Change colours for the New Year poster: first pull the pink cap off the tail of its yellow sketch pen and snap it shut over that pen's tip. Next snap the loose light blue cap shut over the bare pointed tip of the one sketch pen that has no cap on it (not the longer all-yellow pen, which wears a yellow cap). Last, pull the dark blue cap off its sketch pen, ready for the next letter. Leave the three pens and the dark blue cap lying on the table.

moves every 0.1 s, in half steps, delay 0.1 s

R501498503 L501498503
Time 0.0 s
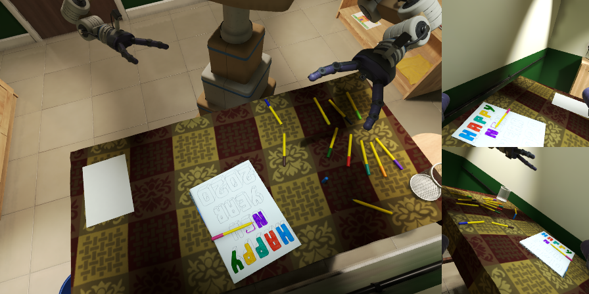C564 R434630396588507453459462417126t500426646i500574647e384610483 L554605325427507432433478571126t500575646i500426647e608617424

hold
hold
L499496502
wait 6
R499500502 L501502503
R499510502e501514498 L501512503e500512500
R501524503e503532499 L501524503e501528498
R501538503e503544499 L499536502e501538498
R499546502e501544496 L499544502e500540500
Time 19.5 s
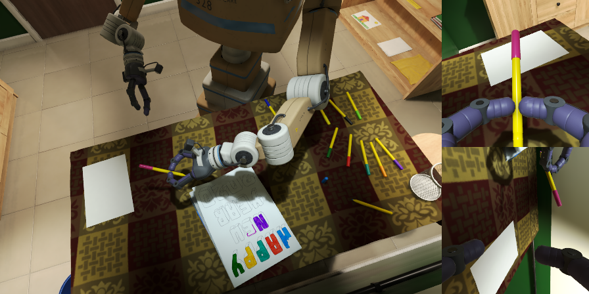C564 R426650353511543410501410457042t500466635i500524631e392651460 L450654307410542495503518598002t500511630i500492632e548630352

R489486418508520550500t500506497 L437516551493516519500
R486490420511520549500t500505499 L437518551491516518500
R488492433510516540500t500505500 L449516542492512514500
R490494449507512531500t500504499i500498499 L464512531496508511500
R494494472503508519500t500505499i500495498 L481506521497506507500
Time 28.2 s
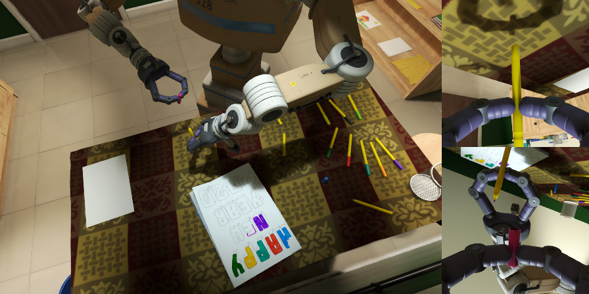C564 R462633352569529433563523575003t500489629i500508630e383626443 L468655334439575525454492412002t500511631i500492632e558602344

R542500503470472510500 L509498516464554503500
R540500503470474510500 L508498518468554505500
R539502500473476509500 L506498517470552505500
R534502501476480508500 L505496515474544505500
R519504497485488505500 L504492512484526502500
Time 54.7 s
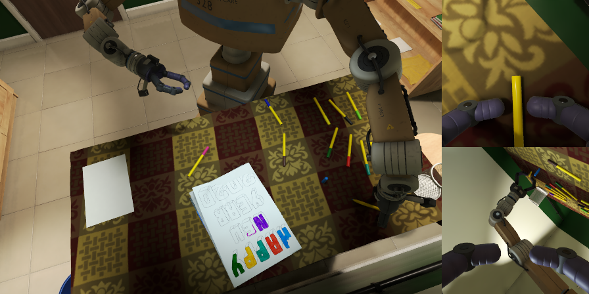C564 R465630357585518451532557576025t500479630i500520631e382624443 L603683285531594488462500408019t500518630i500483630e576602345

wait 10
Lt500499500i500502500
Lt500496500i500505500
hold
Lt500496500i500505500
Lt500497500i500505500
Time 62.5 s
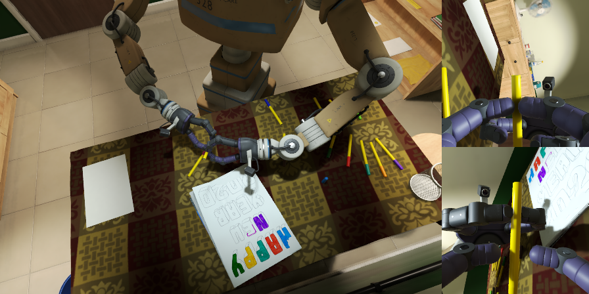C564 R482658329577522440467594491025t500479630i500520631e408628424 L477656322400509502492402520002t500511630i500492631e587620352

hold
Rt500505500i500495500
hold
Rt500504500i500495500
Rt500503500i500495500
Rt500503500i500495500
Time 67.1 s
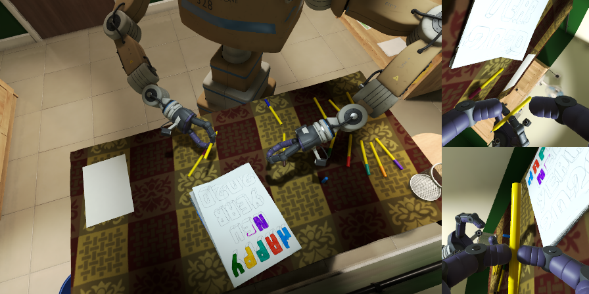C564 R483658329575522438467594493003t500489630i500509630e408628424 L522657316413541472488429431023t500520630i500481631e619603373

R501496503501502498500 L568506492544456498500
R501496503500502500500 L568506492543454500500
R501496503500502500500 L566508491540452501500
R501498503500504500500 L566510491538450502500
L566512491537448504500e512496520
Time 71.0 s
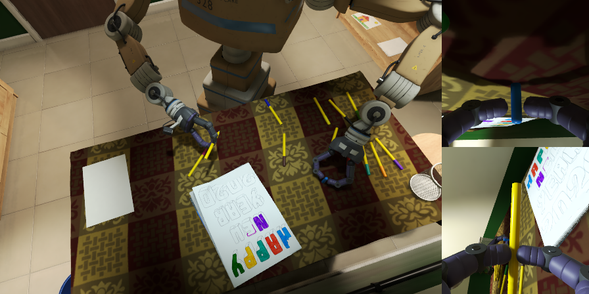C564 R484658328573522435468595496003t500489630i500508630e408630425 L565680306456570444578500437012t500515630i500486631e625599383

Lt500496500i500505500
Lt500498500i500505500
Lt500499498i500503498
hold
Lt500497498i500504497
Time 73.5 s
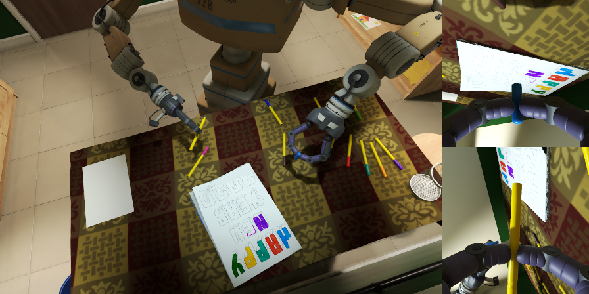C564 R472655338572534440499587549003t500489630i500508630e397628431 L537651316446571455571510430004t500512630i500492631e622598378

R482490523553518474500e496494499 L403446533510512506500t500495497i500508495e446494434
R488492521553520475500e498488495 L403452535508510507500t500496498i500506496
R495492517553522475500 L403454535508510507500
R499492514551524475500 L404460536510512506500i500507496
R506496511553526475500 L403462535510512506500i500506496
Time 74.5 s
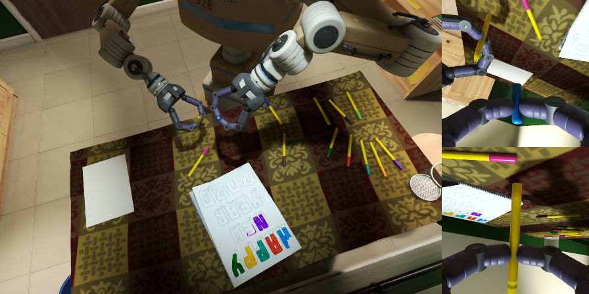C564 R473654344568556453557501582003t500489630i500508630e400624426 L485631333430569480553531421004t500512630i500491631e588593349

R516490498523514492500 L455498521
R508484497 L482508512501502503500
R503482499 L494512509
R503482499500500500500 L499512508
R502488501 L500506506
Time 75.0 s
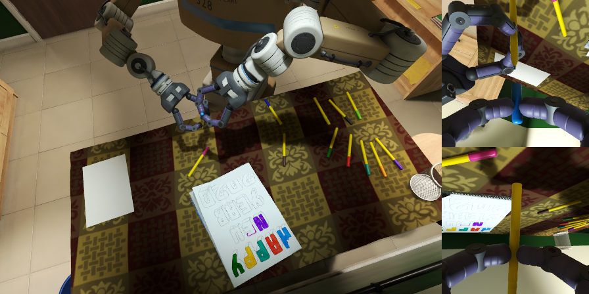C564 R476652343567559455563486576003t500489630i500508630e405620422 L476633337428568484550534420004t500512630i500491631e579594346

hold
R499496504
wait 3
L498498506501500498500
L498498506501502496500
L498498506500502494500
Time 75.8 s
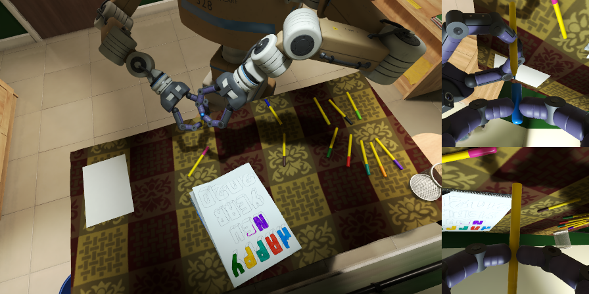C564 R476651343567559455563486576003t500489630i500508630e405619421 L476633337428568485550534420004t500512630i500491631e579595346

L499500508500502494500
L499504508
L498506506
L498506506
L498506506
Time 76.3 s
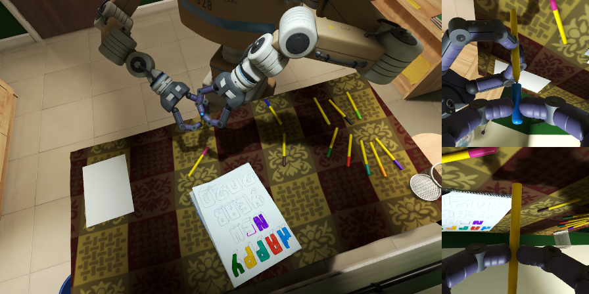C564 R476651343567559455563486576003t500489630i500508630e405619421 L476635338430571486550533420004t500512630i500491631e577594346

hold
hold
hold
L500498504
L500500504
L500502506
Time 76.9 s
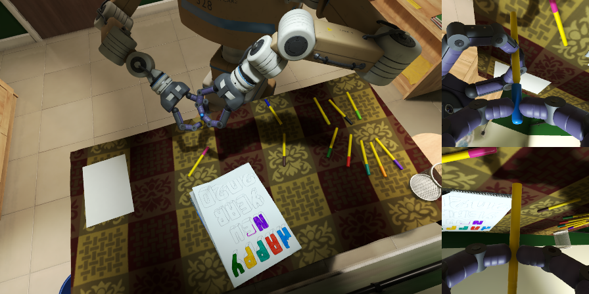C564 R476651343567559455563486576003t500489630i500508630e405619421 L476636339430571486550533420004t500512630i500491631e577595346

L498504506
L498506506e500496500
L498506506
L500504506
L500506506i500508495
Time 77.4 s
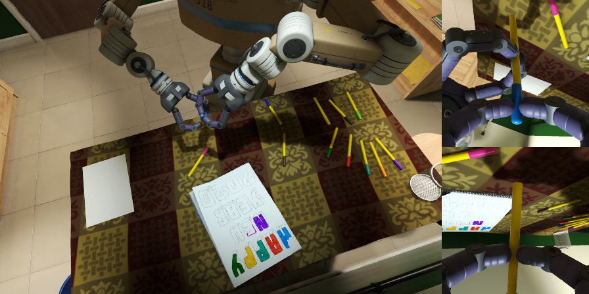C564 R476651343567560455563486576003t500489630i500508630e405619422 L476638339430570486550533420004t500512630i500491631e577595346

hold
L498504506t500495498i500510494
Lt500494497i500511493
Li500512493
L500500504t500493497i500513492
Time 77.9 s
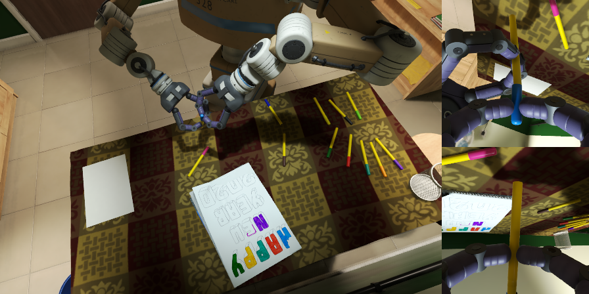C564 R476652343567560455563486576003t500489630i500508630e405620422 L476638339430570486550533420004t500512630i500491631e577595346

L501496503
L502490501
hold
L499496502
Rt500507495i500490494 L499500504t500495497i500510494
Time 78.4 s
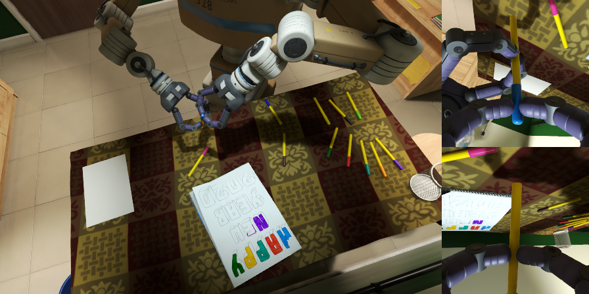C564 R476651343567559455563486576003t500489630i500508630e405619422 L476637339430571486550533420004t500512631i500491631e577594346

L499504504t500497499i500507496
L498506506
L498506506t500496498i500508495
Lt500495497i500509494
L500504506i500510493
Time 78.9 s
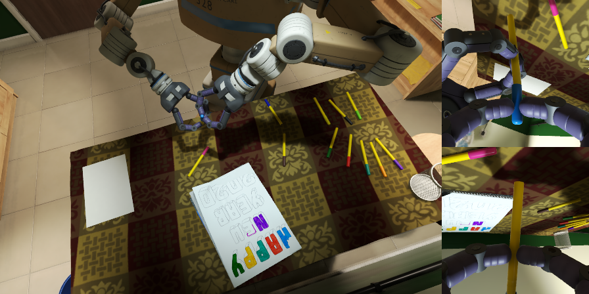C564 R476651343567560455563486576003t500489630i500508630e405620422 L476638339430570486550533420004t500512630i500491631e577595346

Lt500494497i500511493
Lt500493497i500512493
Li500512492
L499496502
L500490500
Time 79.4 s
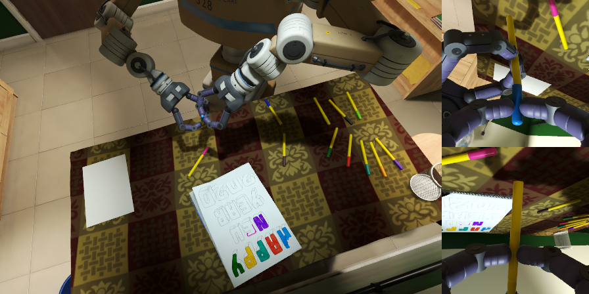C564 R476652343567560455563486576003t500489630i500508630e405620422 L476638339430570486550533420004t500512630i500491630e577595346

L499490502
L501496503
L499500504t500495497i500509494
L499504504t500497498i500507496
L498506506
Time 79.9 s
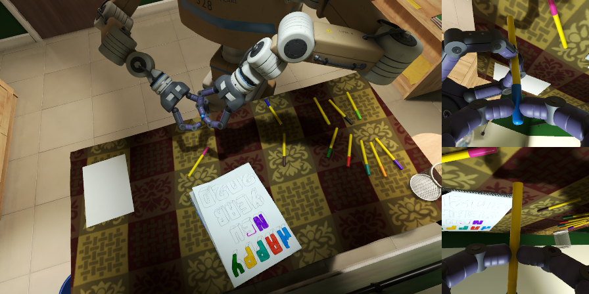C564 R476651343567559455563486576003t500489630i500508630e405619421 L476638339430570486550533420004t500512630i500491630e577595346

L500506506t500496498
L500504506t500495498i500509495
Lt500494498i500510494
Li500511493
Lt500493497i500512493
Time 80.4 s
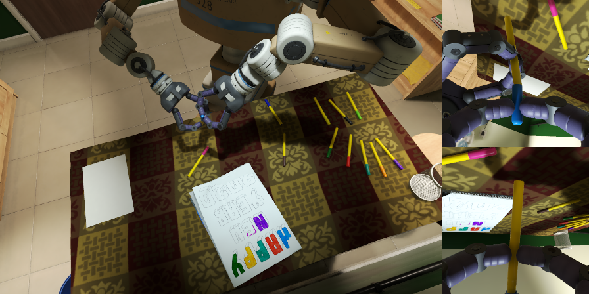C564 R476652343567560455563486576003t500489630i500508630e405620422 L476639339430570486550533420004t500512630i500491630e578595346

Li500512492
L499496504
L499490502
L500486500
L501486498
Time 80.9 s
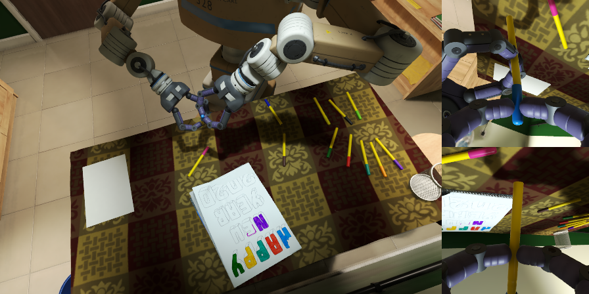C564 R476651343567559455563486576003t500489630i500508630e405620422 L476638339430571486550533420004t500512630i500492630e577595346

L500488500t500495497i500509494
Lt500497498i500507496
hold
hold
hold
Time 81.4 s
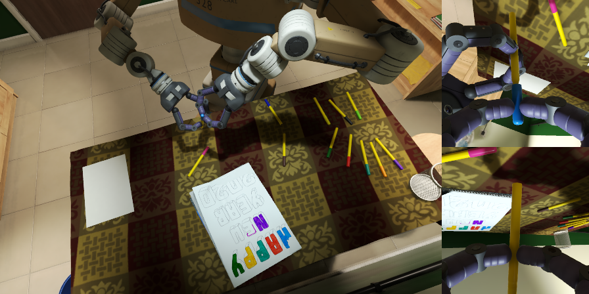C564 R476651343567559455563486576003t500489630i500508630e405619421 L476636338430571486550533420004t500512630i500492630e577594346

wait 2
L500498506
L498500506
L498502506
L498504506
L498504506
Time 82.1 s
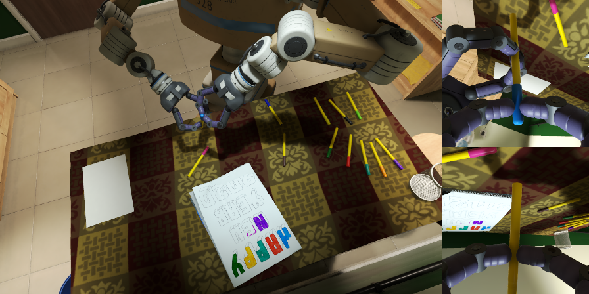C564 R476651343567559455563486576003t500489630i500508630e405619421 L476637339430571486550533420004t500512630i500492630e577594346

L498504506
L498504506
L498504506
L500502506
hold
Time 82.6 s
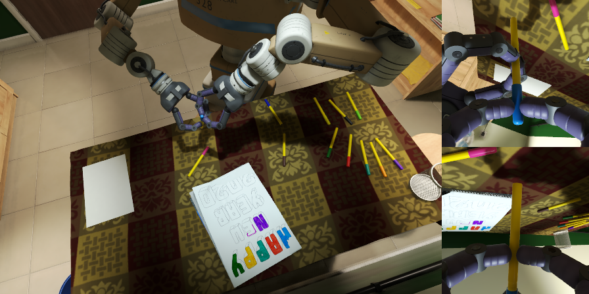C564 R476651343567559455563486576003t500489630i500508630e405619421 L475639339430571486550533420004t500512630i500492630e577595346

hold
hold
R499496502t500510494i500485490 Lt500494498i500509495
Rt500513491i500480486 L499498504t500493497i500511493
R501494503 L499500504t500493496
R501492503t500514491i500479486 L499502504i500512492
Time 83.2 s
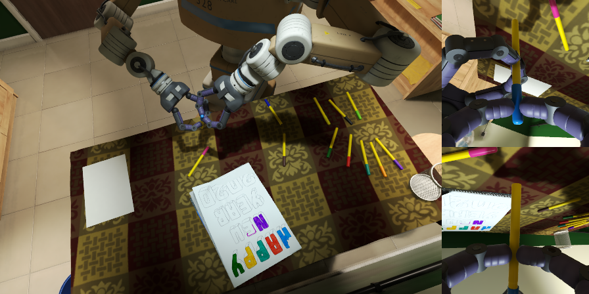C564 R476651342567559455563486576002t500489630i500508630e405619421 L475639340430571486550533420004t500512631i500491631e577596346

R501492503 L499502504
R500492500 L498502506
R500490500 L498504506t500492495i500514491
R502488501 L498506506t500490494i500516489
R502486501 L500508506t500489494i500518488
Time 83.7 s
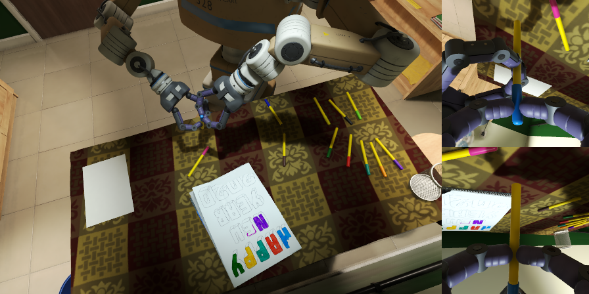C564 R476650342567560456563486576002t500490630i500508630e406619421 L475639340430570486550533420004t500512630i500491630e577596345

R500484500 L499508508t500487493i500520486
L499508508t500486491i500522484
Lt500485491i500523483
hold
hold
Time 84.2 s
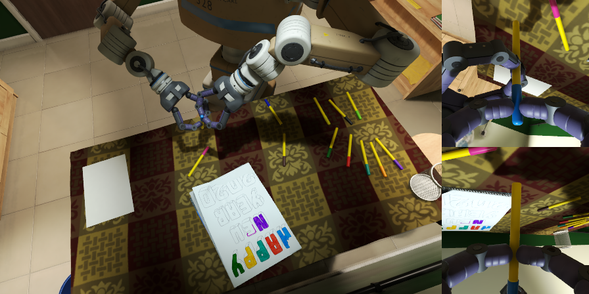C564 R476650342567560456563486576002t500490630i500508630e406618421 L475640340430570485550533420004t500512630i500491630e577596346

R502490501 L498506506
R501494503 L499502504
R499496504 L500498504
R499498504 L499496504
L499496504
hold
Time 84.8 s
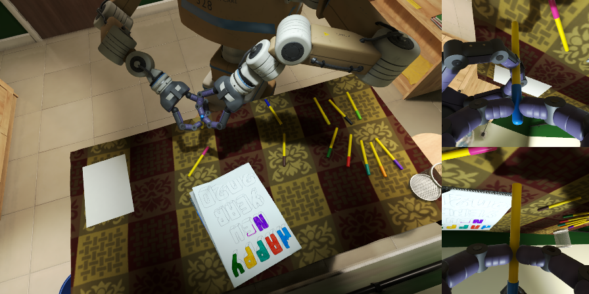C564 R476650342567559455563486576002t500490630i500508630e405619421 L475639340431571486550533420004t500512631i500491631e577596346

R500498504 Lt500489493i500518487
Lt500492495i500513491
Rt500510494i500483489 Lt500493496i500512492
Rt500504498i500494497 L499496502
Rt500499500i500501500
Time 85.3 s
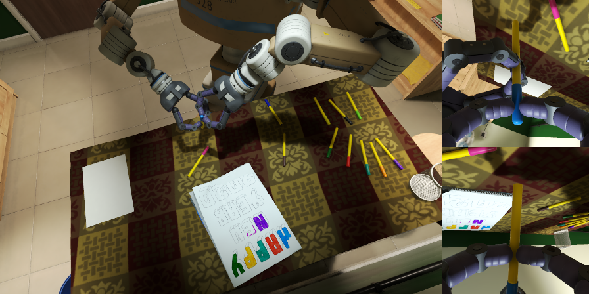C564 R476650342567559455563486576002t500490630i500508630e405619421 L475639340431571486550533420004t500512631i500492631e577596345

Rt500497499i500503500
Rt500495500i500504500
Rt500488501i500512500
Rt500492500
Rt500496500i500507500
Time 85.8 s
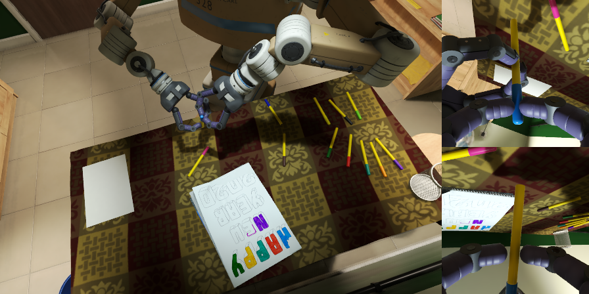C564 R476650342567559455563486576015t500482631i500514631e405619421 L475639340430570486550533420004t500512631i500492631e577596345

Rt500501499
hold
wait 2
R483492515
R466486527
R453484537
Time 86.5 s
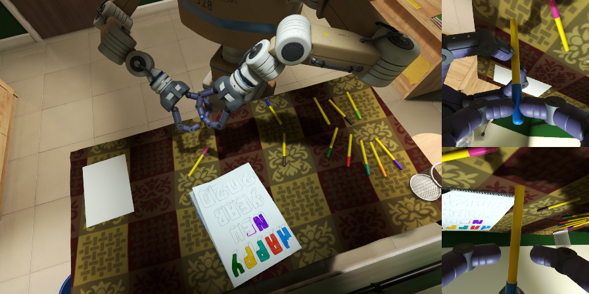C564 R475650343567559455563486576025t500479630i500521631e404619422 L475639340430570486550533420004t500512631i500492631e577596345

R452482541500500500500
R468488528
R489494511
hold
hold
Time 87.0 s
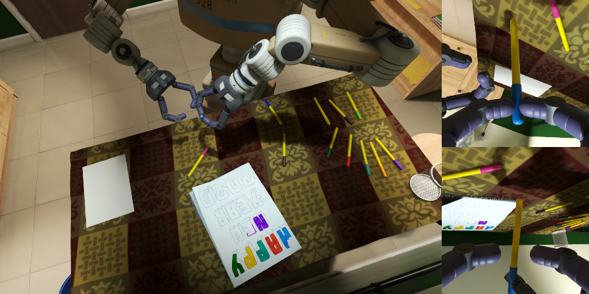C564 R466647350567559455564486576025t500479630i500521631e396620428 L475639340430571486550533420004t500512631i500492631e577596346

hold
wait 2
R499498502e503496499 L499498504e498498499
Re504492501 Le500496500
Re505490504 Le499496502
R500500504e505490504 L501498503e501494503
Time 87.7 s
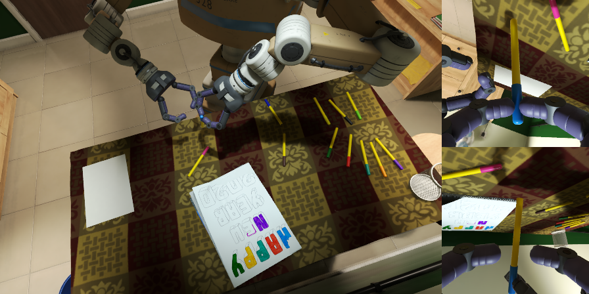C564 R466647350567559455563486576025t500479630i500521631e396619428 L475639340430571486550533420004t500512631i500492631e577595346

Re505488504 Le501492503
Re504484506 Le501490503
Re506482507 Le501488503
Re506480507 Le501488503
Re509478506 Le500486504
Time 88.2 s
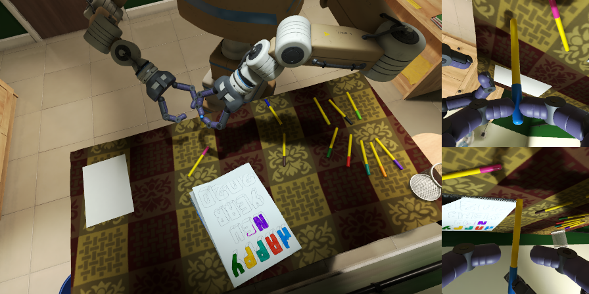C564 R466647350567560455563486576025t500479630i500521631e397616430 L475639340431571486550533420004t500512631i500492631e578592346

Re509476506 Le500484504
Re509476506 Le500484504
Re509476506 Le500484504
Re511476504 Le500486504
Re511474504 Le500484506
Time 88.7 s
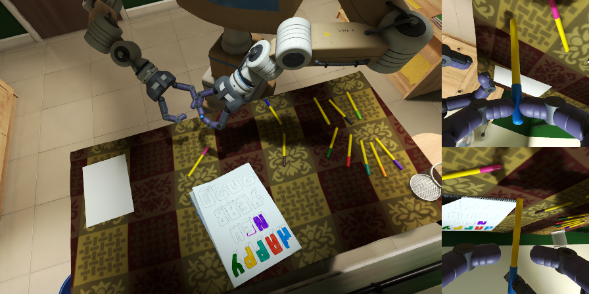C564 R466648350567560455563486576025t500479630i500521631e399610432 L475639340431571486550533420004t500512631i500492631e579588348

Re511472504 Le500482506
Re512472503 Le498482506
Re512472503 Le498484506
Re513472501 Le498484506
Re514470501 Le498482506
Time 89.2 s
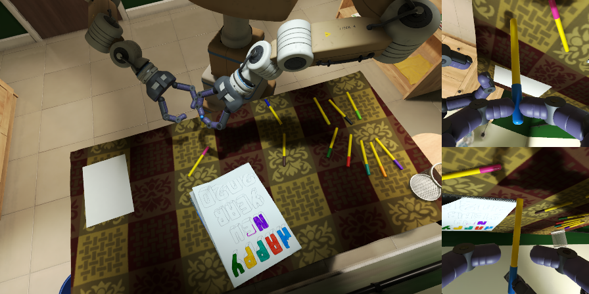C564 R466648350567559455563486576025t500479630i500521631e401603433 L475640340431571486549533420004t500512631i500492631e579583349

Re515470500 Le495482507
R499496504e513474499 Le496484505
Re511478498 Le496488505
Re510482497 Le497492503
L500494504
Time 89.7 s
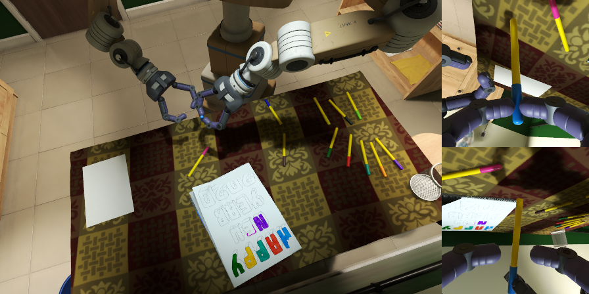C564 R466648350567559455563486576025t500479630i500521631e405596434 L475640340430571486549533420004t500512631i500492631e579578351

Re506490496 Le496494500
L499496502500498500500
hold
L501496503500500500500
hold
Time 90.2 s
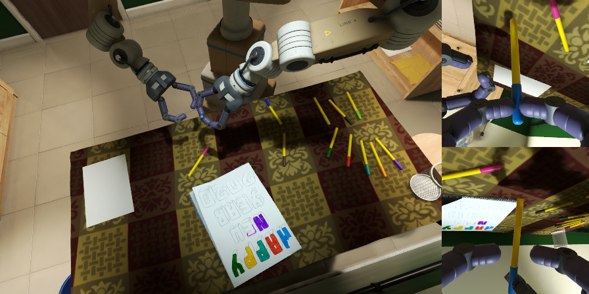C564 R466648350567559455563486576025t500479630i500521631e405594434 L475640340431571486550533420004t500512631i500492631e578577351

L499496504
hold
L507498498497502497500t500494496i500510493
L529502492489506489500t500495497i500509494
L552506482480510479500
L573510473474514468500i500508495
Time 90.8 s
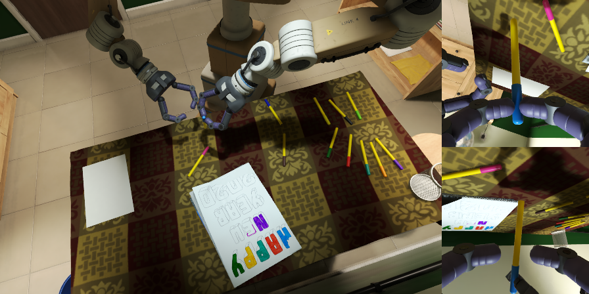C564 R466647350567559455563486576025t500479630i500521631e405594434 L478640339433572485549529418004t500512631i500492631e580576351

L588516468470518462500
L592518467469522460500i500509494
R500494504 L595520466470522456500t500494496i500510493
L593520466474522456500t500493496i500511492e503474497
R499496504 L594522464475524454500i500512492e500476496
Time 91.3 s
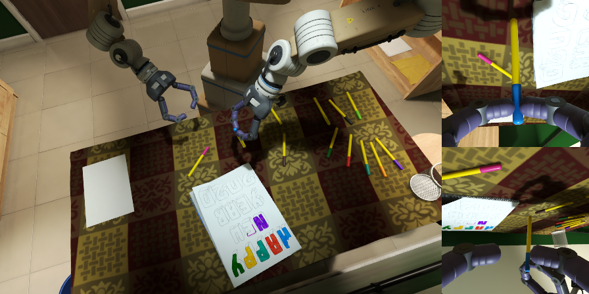C564 R466647350567559455563486576025t500479630i500521631e405594434 L502645330456586474537491408004t500512631i500492631e586570351

L593524466478524453500t500492495i500513491
L592524467482524452500
L593524466484526453500t500492496
L594528464485526451500
L593530466489524451500
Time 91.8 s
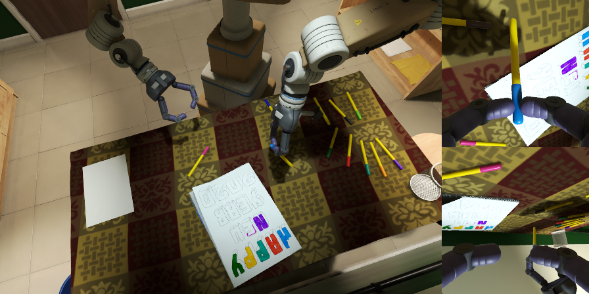C564 R466647350567559455563486576025t500479630i500521631e405594434 L528653319486592464505464407004t500512631i500492631e587566351

L593530466492524450500
L593530466494524450500
L590532467496524449500e475508492
L590534467501524449500e469512492
L593534466503524449500e464520494
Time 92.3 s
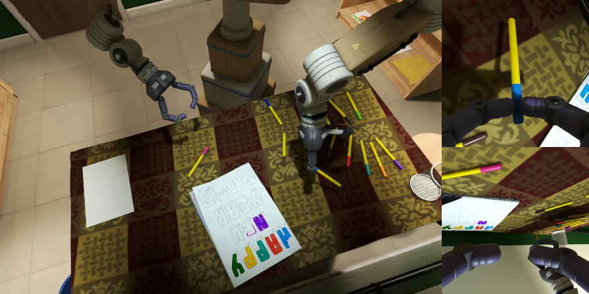C564 R466647350567560455563486576025t500479630i500521631e405594434 L552661310516589458470464412004t500512631i500492631e584568351

R500496504 L593536466504522450500
L589536466506520451500
R499496504 L586538467508518452500
L570540474507516460500
L535546488
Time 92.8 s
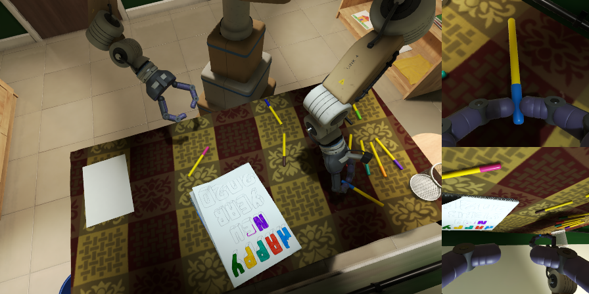C564 R466647350567560455563486576025t500479630i500521631e405594434 L581673299549576457439494421004t500512631i500492631e573576350

L506548500500502496500e471556519
L498534506498500499500
L498518506
Lt500494496i500509494
R501496503 Lt500497498i500506496
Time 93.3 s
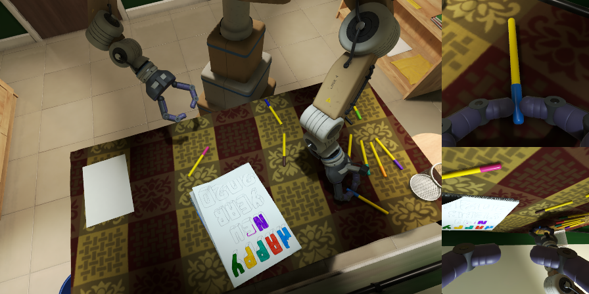C564 R466647350567560455563486576025t500479630i500521631e405594434 L586683297554572456436502423004t500512631i500492631e567587354

hold
hold
Lt500498499i500504498
Lt500499500i500501500
Lt500502500i500498500
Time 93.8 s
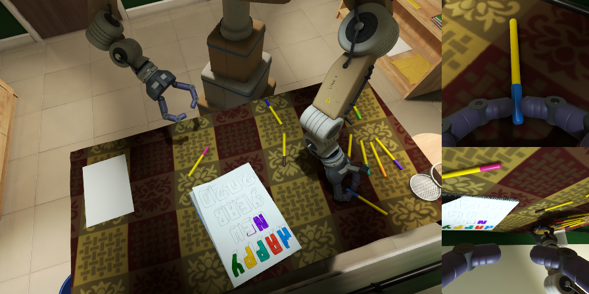C564 R466647350567559455563486576025t500479630i500521631e405594434 L586683297554572456436501423004t500512631i500491631e567587354

Lt500504500i500496500
Lt500509501i500491500
Lt500508500i500491500
L499496502t500507499
Lt500505499i500498500
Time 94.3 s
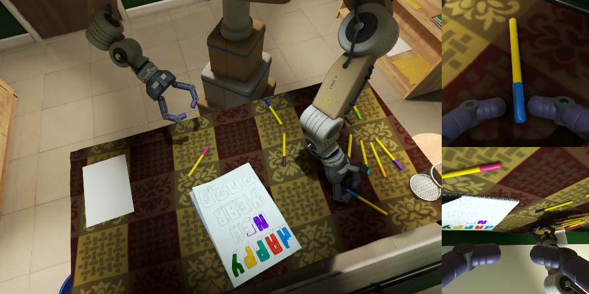C564 R466647350567559455563486576025t500479630i500521631e405594434 L586683297554572456436501423021t500520631i500483631e567587354

hold
Lt500499500
Lt500496500
hold
hold
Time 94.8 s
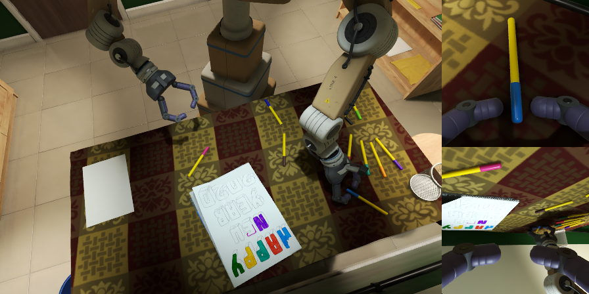C564 R466647350567559455563486576025t500479630i500521631e405594434 L586683297554572456436501423023t500521630i500482631e567587354

hold
hold
L500494504
hold
hold
